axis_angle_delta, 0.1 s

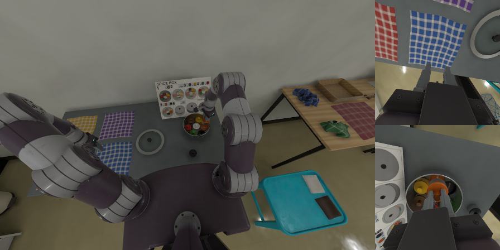R 496 -232 936, 1 0 -100, -94 -33 -1, 18. L 347 443 1009, -1 0 -100, 0 -100 0, 33. Base. Head -10 58. Camera 11 -12 1674, 52 -9 -85, -17 -99 0

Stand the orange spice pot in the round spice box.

right position: 0.0 0.0 -1.8; rotation: 0.07 -0.72 -0.69 0.2; gripper: 1.1
left position: 0.0 0.0 0.0
base: 0.0 0.0 0.0
